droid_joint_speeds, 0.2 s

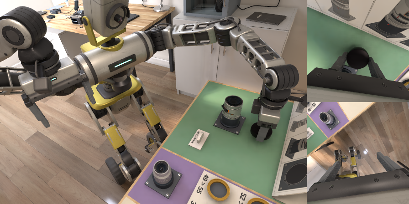R joints 155 55 -114 107 -47 109 -128, 315 -251 1055, 0 0 -100, 0 -100 0, 110. L joints 105 28 -109 59 -73 87 -122, 577 226 836, 0 0 -100, 49 -87 0, 62. Torso joints 239. Base. Camera 751 -255 1376, -65 37 -66, 58 81 -12

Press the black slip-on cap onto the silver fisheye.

[0.00, 0.00, 0.00, 0.00, 0.00, 0.00, 0.00, 0.00, 0.30, -0.10, 0.13, -0.25, 0.09, 0.43, -0.11, 0.58, 0.000, 0.000, 0.000, 0.00]
